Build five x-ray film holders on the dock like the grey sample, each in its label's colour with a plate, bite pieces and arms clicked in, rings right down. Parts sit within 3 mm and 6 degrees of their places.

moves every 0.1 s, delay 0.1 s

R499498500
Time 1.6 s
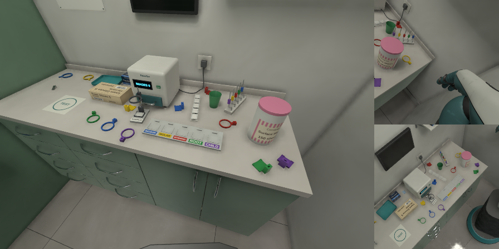C543 R643526301500600500498500600096t515488623i521606624m504606625r487607622l472604602e623528220

Rm500498500
Ri498500500m500481499r500489501l500498501
R498499501i496500500m500456485r500458494l502476507
Ri495500500m502446462r502437467l506446496
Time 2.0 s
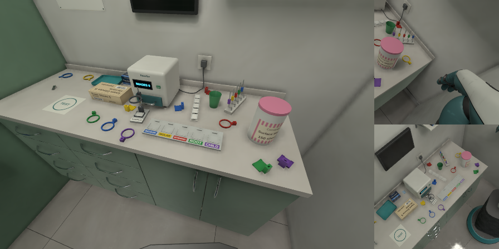C543 R643526301500600500498500600091t515488623i519605624m504582622r487588622l472597606e623528220

Rm502460457r503451448l507440468
Ri498500500m502484470l505463455
Rl501490466
Rm500499494l500500486
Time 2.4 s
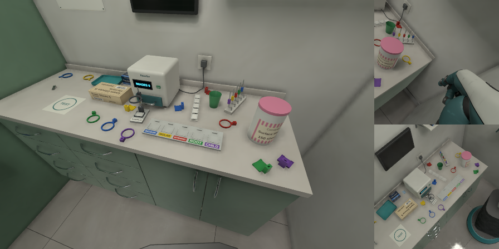C543 R643526301500600500498500600071t515488623i516605624m506544579r490540572l479537569e623528220

Rm500500496r500500498l500502495
Rr500501496l500501497
R499498502501501499500
R499497506502503499500r500500498
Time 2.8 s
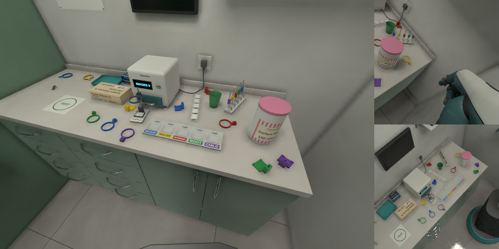C543 R643526301500600500498500600072t515488623i515606624m506544575r490540568l478539560e623528220

R499496510503504499500r500500499
R499495514504506498500
R499494518506507497500
R498493522508508497500
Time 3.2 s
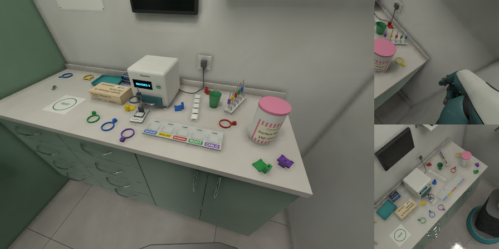C543 R643524307503600506506494600072t515488623i515606624m506544575r490540566l478539560e622527220

R498492526509508497500
R496490529511508497500
R493488532513508496500
R490485534515507496500
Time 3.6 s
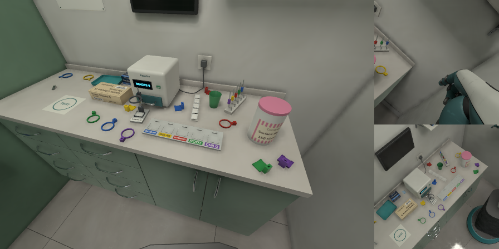C543 R643522317508598518515481597072t515488623i515606624m506544575r490540566l478539560e622526221

R486483535517505496500
R480482537519502497500
R473482538520499498500
R466481537520496498500
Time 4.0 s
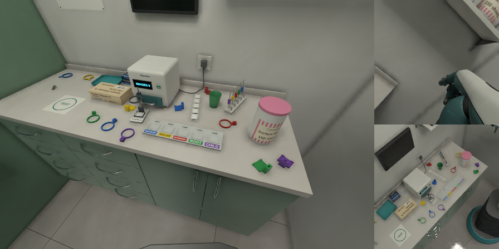C543 R637515333514591540519458589072t515488623i515606624m506544575r490540566l478539560e622524223

R458481535520493498500
R451484532519489498500
R447487528517485496500
R445491524515482493500
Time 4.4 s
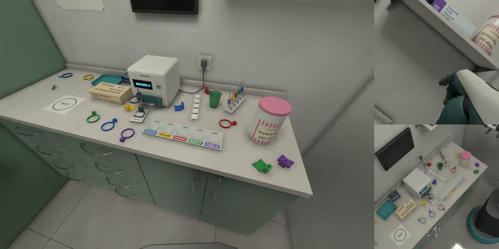C543 R619508348510576564508435576072t515488623i515606624m506544575r490540566l478539560e621522225

R443496520514479489500
R445502517512478484500
R449506514510478480500
R452511512509478476500
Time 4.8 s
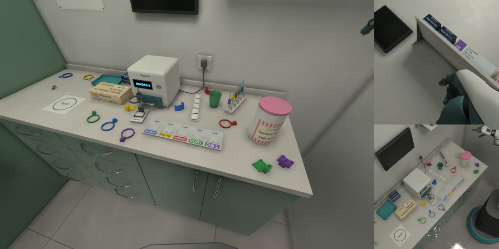C543 R594508357502562579469426559072t515488623i515606624m506544575r490540566l478539560e620518230

R455515509508477474500
R456521506507476472500
R457525504506476472500
R458531501505475473500
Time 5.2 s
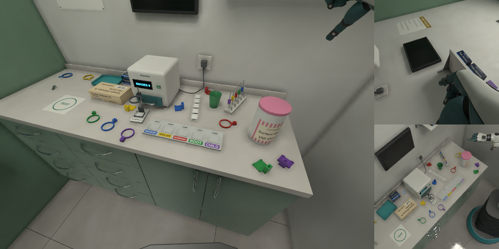C543 R576516360497554584427442535072t515488623i515606624m506544575r490540566l478539560e617513235

R461536497503475474500
R465539493501475476500
R468540490500475478500
R473539487499476481500
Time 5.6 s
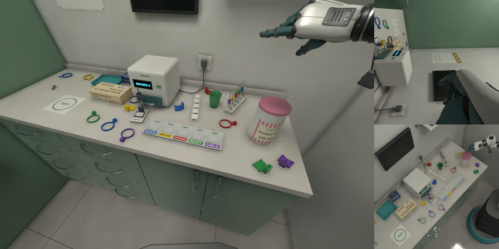C543 R561533357486554583404471503072t515488623i515606624m506544575r490540566l478539560e613508242

R477538484498477483500
R482536483497479485500
R485533483496481486500
R488529484496483489500
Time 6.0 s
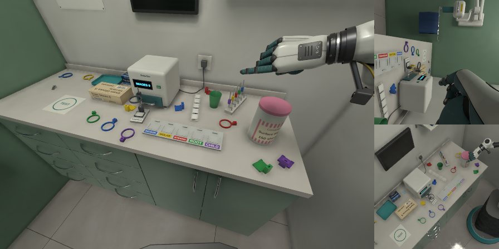C543 R554547351476561576403491476072t515488623i515606624m506544575r490540566l478539560e611507247

R491524485496486491500
R493519486496488493500
R495513489497491495500
R496509492498494496500
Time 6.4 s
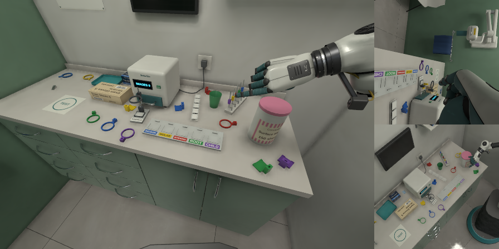C543 R550558345469568566410501457072t515488623i515606624m506544575r490540566l478539560e608505252

R498504495499497498500
hold
hold
hold
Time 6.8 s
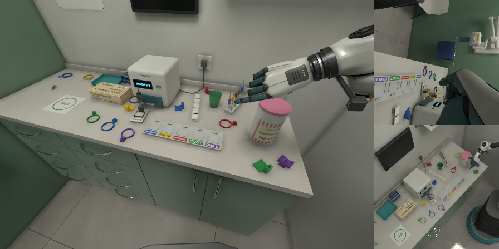C543 R550560343468569565411502454072t515488623i515606624m506544575r490540566l478539560e608505253

hold
hold
R498498499
R497497498
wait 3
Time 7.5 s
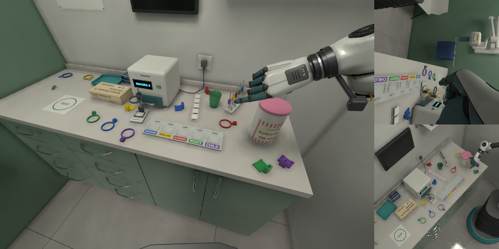C543 R549559343468569565411502455072t515488623i515606624m506544575r490540566l478539560e608504253

R498496498499500500500
R496489493496499502500
R493478484492497506500
R491470477490496508500
R492471477490496507500
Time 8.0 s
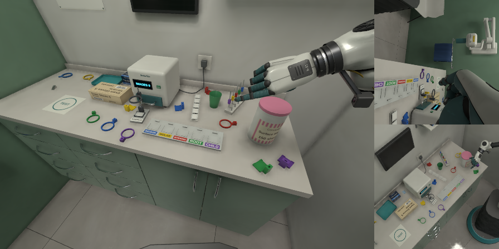C543 R548555340464572560412496453072t515488623i515606624m506544575r490540566l478539560e607503251

R494481484493497504500
R497491493
hold
hold
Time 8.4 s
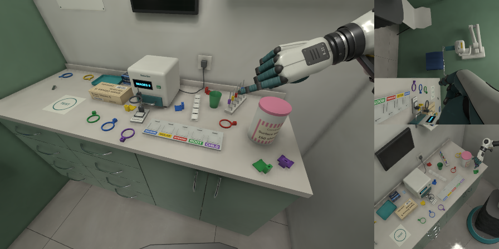C543 R546547333457575551414485451072t515488623i515606624m506544575r490540566l478539560e607502249

hold
hold
R498496498
R498490498e501493499
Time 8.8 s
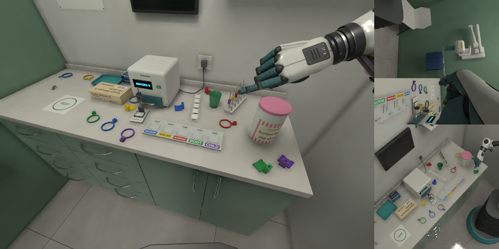C543 R546547333457575551414485450072t515488623i515606624m506544575r490540566l478539560e607502249

R498483498e500485499
R499476498e499478499
R499474498e498476499
R499470499e497474499
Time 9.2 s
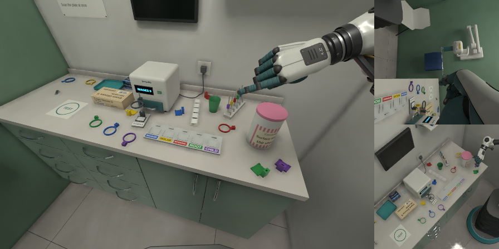C542 R546547336457575551415485450072t515488623i515606624m506544575r490540566l478539560e605501251

R499474500e498476500
R498477500e499478500
R498480500e501480500
R499480500e501480500
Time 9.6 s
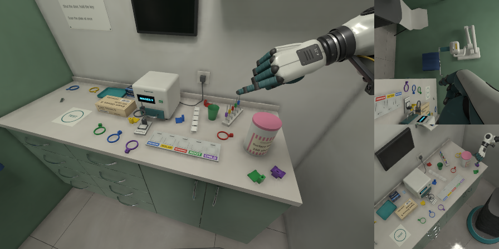C541 R546546338457575551414485450072t515488623i515606624m506544575r490540566l478539560e604501253

R499477500e500479500
R498479499e500480500
R498480499e501481501
R499480500e501481501
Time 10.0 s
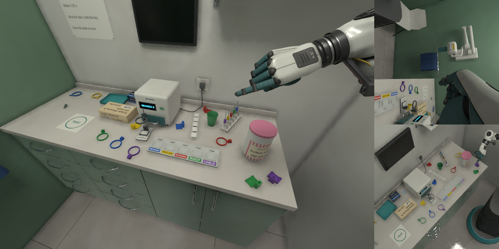C540 R546547340457575551415485450072t515488623i515606624m506544575r490540566l478539560e603500255

R499479500e501480501
R499478500e501479501
R498480500e502480501
R498485500e503484502
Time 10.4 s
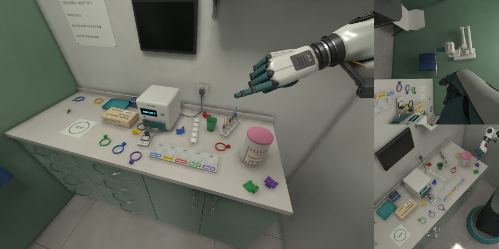C540 R546548341457575551414485450072t515488623i515606624m506544575r490540566l478539560e603500256

hold
R499497499
hold
hold
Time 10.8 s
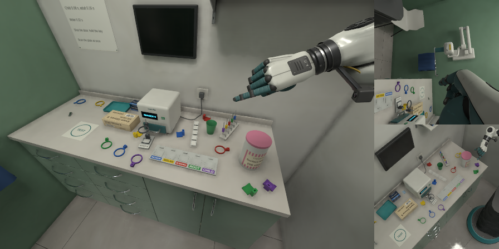C540 R546550341457575551414485450072t515488623i515606624m506544575r490540566l478539560e603501257

hold
hold
B500502500
B500511501
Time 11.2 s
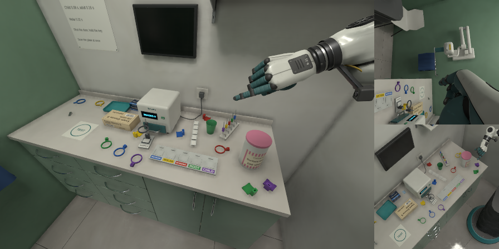C540 R546550341457575551414485450072t515488623i515606624m506544575r490540566l478539560e603501257

B500524503
B501538506
B501549507
B501554507
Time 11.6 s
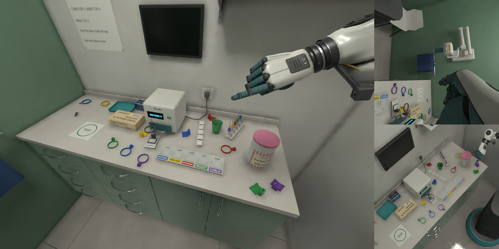C540 R543549341457575551414485450072t515488623i515606624m506544575r490540566l478539560e599499257

B501554507
B501548507
B500539506
B500525504
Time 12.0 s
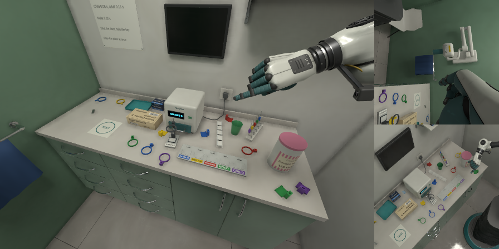C540 R547549341458575551414485450072t515488623i515606624m506544575r490540566l478539560e607501256

hold
hold
R505499500
hold
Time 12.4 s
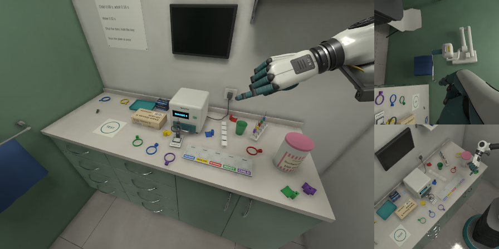C540 R546550341457574551414485451072t515488623i515606624m506544575r490540566l478539560e603501256

hold
hold
hold
hold
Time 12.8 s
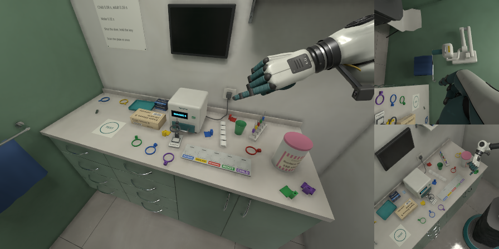C540 R545549341458575551414485450072t515488623i515606624m506544575r490540566l478539560e603500257

hold
hold
R500499500t500501500i500499500
R501501502502502501500t500512502i500489502
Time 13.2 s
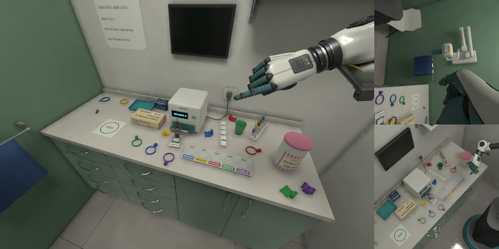C540 R546549341457575551414485450071t515488623i515605624m506544575r490540566l478539560e603501257

R503503504504505503500t500512501i500487501
R507505505505506505500t500514501i500485501
R509506505506507505500t500511500i500488500
R511506507507508506500t500511500i500488500
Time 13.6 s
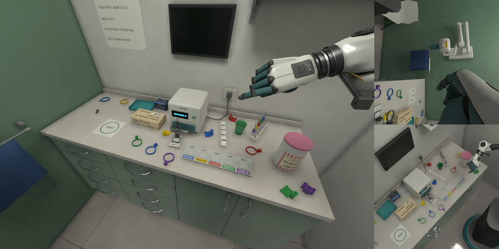C540 R549552344458568559412483457046t515505625i515587626m506544575r490540566l478539560e610508254

R511506508507509506500t500512500i500488500
R511507509507510507500t500511500i500488500
R511507510508511507500t500510500i500490500
R511505511508511507500t500509500i500495500
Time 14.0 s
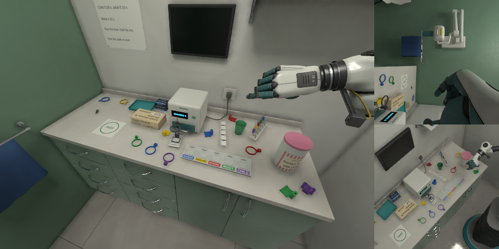C540 R554555348461558572408478467025t515518625i515572626m506544575r490540566l478539560e618521250

R511504511508511508500t500502499i500495499
R510503510507511507500t501515496i502482495m500500497r500500498l501500498
R510502509506511507500t500504499i500496499m500500499r500500499l501500499
R510500509505510507500t501512498i501491498m500500498r500500498l500500498
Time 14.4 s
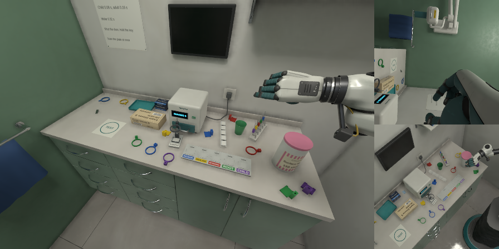C540 R560556353467546583407471479007t516530623i517560623m506544573r490540565l479539559e624536246

R510500510505511507500t499495502i498510503m500500502r500500501l500500501
R510500510506511507500
R511499510506511507500
R513498511505512507500
